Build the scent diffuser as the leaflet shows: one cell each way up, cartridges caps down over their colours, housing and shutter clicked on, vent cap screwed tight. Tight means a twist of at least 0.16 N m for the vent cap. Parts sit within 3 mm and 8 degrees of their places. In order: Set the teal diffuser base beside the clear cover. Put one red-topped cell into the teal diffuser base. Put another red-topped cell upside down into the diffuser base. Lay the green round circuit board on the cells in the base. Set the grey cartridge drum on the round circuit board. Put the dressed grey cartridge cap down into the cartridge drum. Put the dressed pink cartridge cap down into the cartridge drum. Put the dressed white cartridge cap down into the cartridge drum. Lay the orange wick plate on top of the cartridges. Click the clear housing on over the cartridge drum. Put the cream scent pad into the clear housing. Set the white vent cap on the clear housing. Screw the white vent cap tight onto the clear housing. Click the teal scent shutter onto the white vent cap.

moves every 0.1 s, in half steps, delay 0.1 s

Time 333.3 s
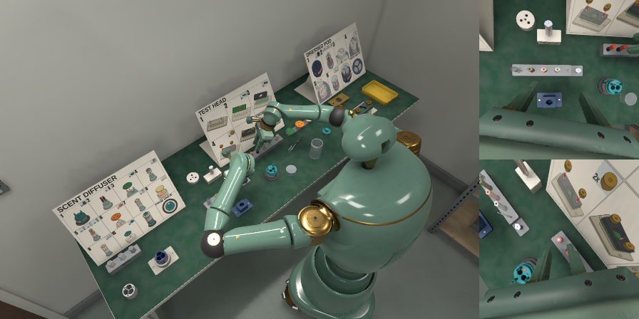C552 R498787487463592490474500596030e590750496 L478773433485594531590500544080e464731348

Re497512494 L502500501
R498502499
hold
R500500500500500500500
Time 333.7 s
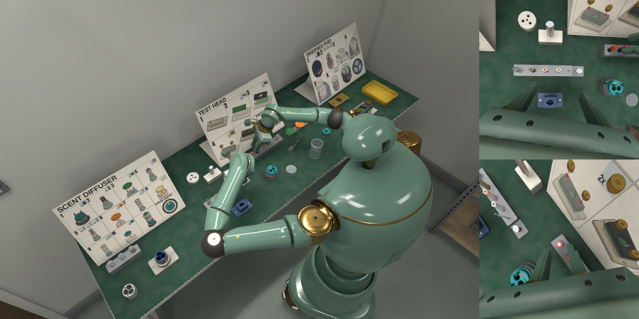C552 R497789487462592490473500596030e589752495 L478773433485594531589500545080e464730348

R502500501
hold
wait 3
R503498499
hold
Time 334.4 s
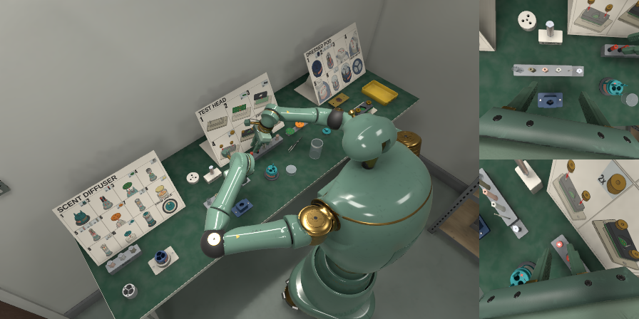C552 R497789487462592490473500596030e589752495 L478773433485594531589500545080e464730348

hold
hold
R493512496
R487524495
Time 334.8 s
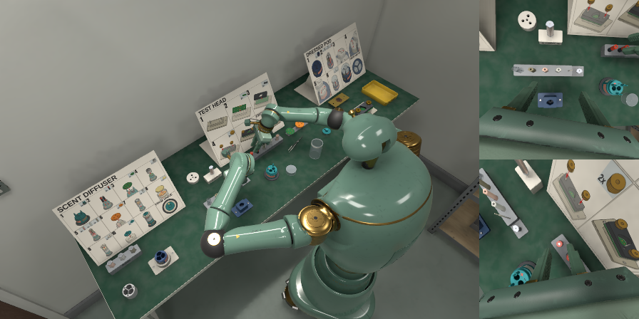C552 R496790487462592490473500596030e589752495 L478773433484594531589500545080e464730348

R487530495
R492528498
R497522498
R498516499
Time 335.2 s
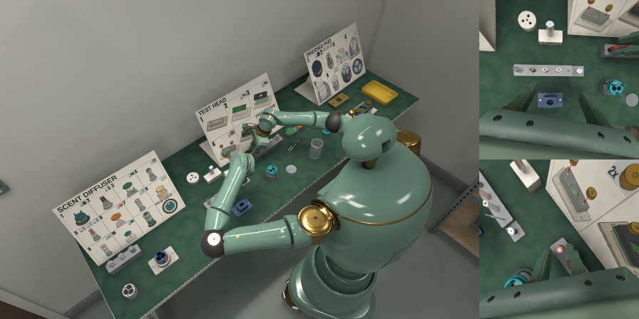C552 R494796486462592490473500596030e587755493 L478773433485594531589500545080e464730348

hold
hold
hold
R500498500500500500476
hold
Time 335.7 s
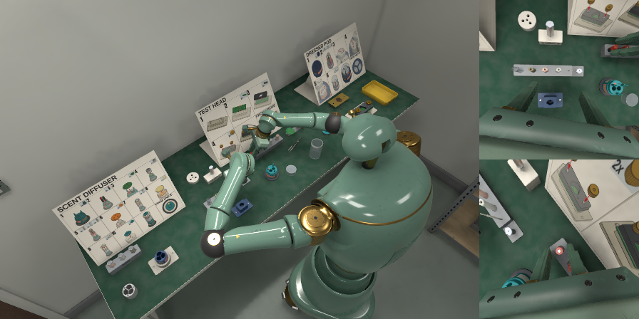C552 R494797486462592490473500596030e587755492 L478773433485594531589500545080e464730348

hold
hold
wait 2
R501494498
R501486498
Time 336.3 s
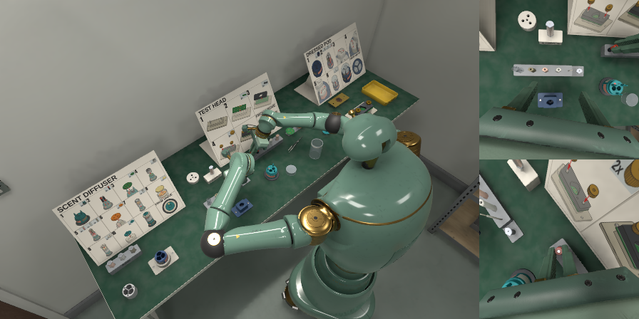C552 R494796486462592490473500596013e587755492 L478773433485594531589500545080e464730348

R503476499
R502472501
R500468500
R501466498
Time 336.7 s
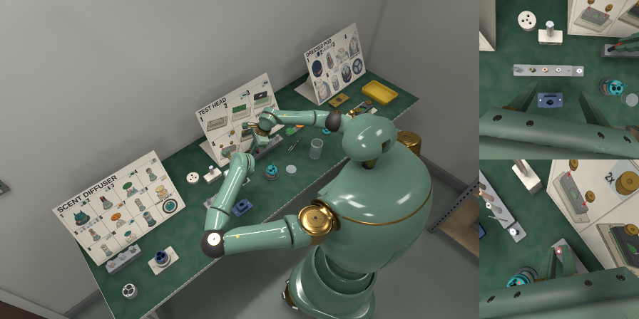C552 R494791486462592490473500596013e587752493 L478773433485594531589500545080e464730348

R505466491500504500500
R515466483498512499500
R523462469500522500500
R531458458500530500500
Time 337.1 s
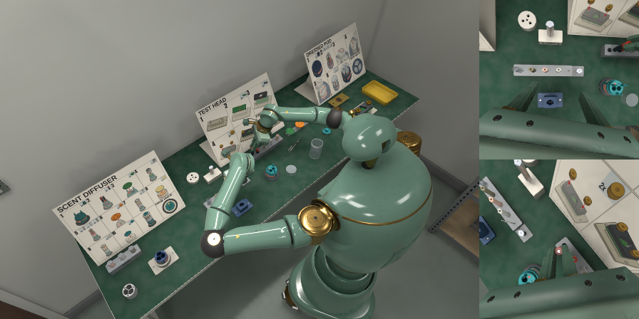C552 R496784483462592493482500598013e588749496 L478773433485594531589500545080e464730348

R536462451500534500500e515478518
R537470450500536500500e511466516
R538482448498536499500e507468511
R538488448498536499500e500468507
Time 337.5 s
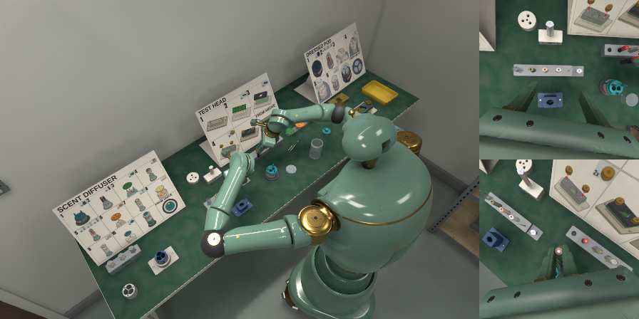C552 R504778472460592503508500600013e591744499 L478773433485594531589500545080e464730348

R539494449499536497500e497462505
R536500451499534497500e493458500
R531508458500530500500e491466495
R526516467500524500500e491486495
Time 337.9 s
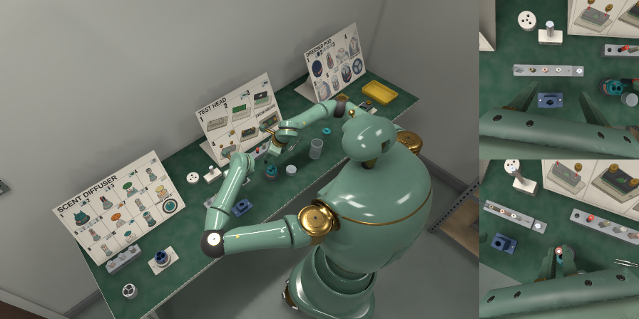C552 R511778463463592513532500595013e590737499 L478773433485594531589500545080e464730348

R517518480e493496496
R505516491499504497500e497498498
R501506498e500496500
R501502498500500500500
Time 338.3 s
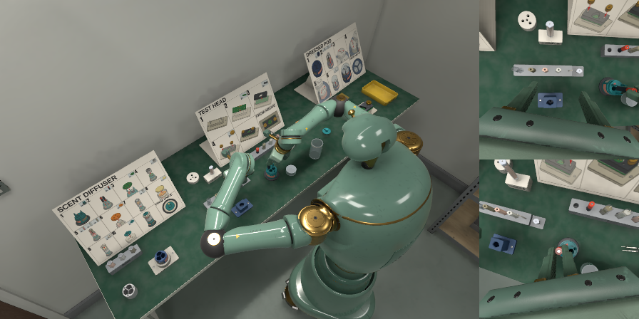C552 R513781460464592515538500593013e589736498 L478773433485594531589500545080e464731348

hold
hold
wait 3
R504500500
R508502502
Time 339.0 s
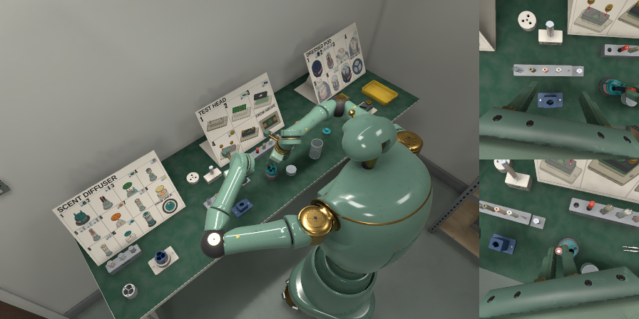C552 R514781460464592515538500593013e589736499 L478773433485594531589500545080e464731348

R510504503
R510504503499500502500
R509504505
R507506504
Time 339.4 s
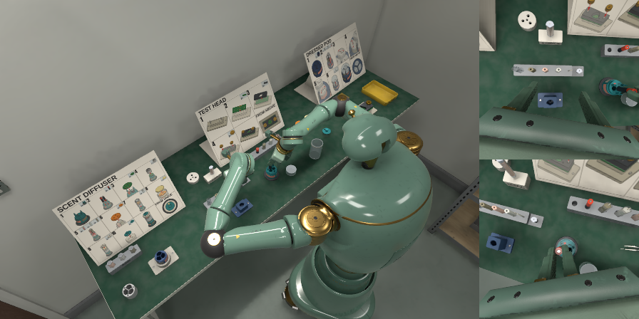C552 R515782461463592514538501593013e592737500 L478773433485594531589500545080e464731348

R503508502
R501510498
R501510498
R501510498
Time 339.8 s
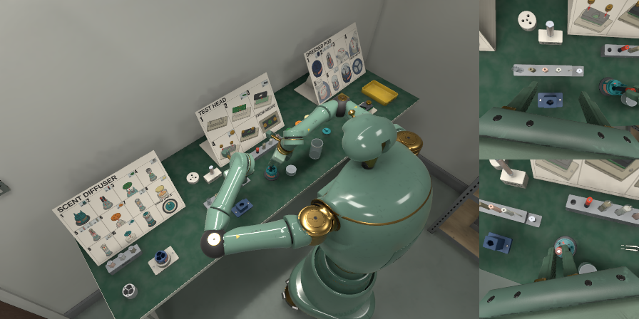C552 R516784461463592514538501593013e592738500 L478773433485594531589500545080e464731348

R502510501
R500510500
R501510498
R501510498
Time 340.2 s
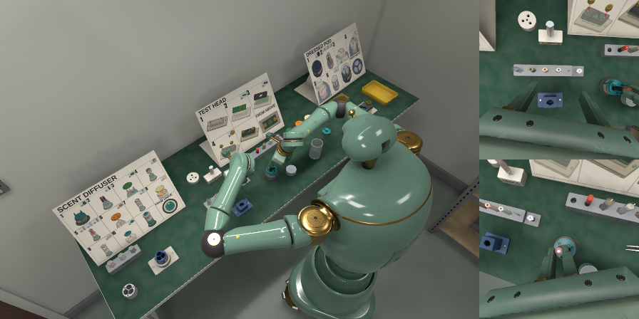C552 R516787461463592514538501593013e592740500 L478773433485594531589500545080e464731348

R501510498e500492500
R500510500e500488500
R500510500e500494500
R502510501
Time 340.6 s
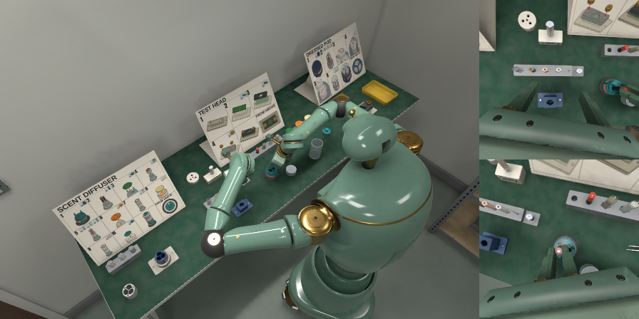C552 R516789461463592514538501593013e592739500 L478773433484594531589500545080e464730348

R502510501
R500510500
R500510500
R501510498
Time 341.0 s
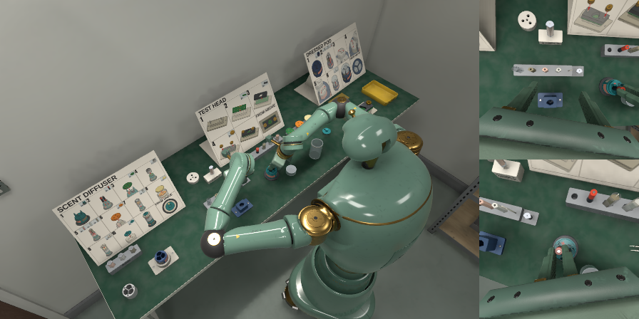C552 R516792461463592514537501593012e592740500 L478773433485594531589500545080e464730348

R503510499
R502510501
R500510500
R500510500
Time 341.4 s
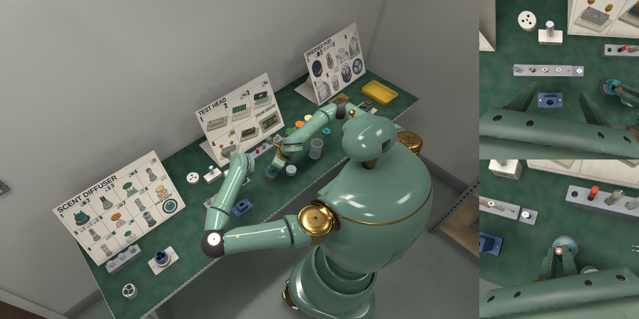C552 R516794461463592514538501593012e592742500 L478773433485594531589500545080e464730348

R500510500
R501508498502500501500
R501506498
hold
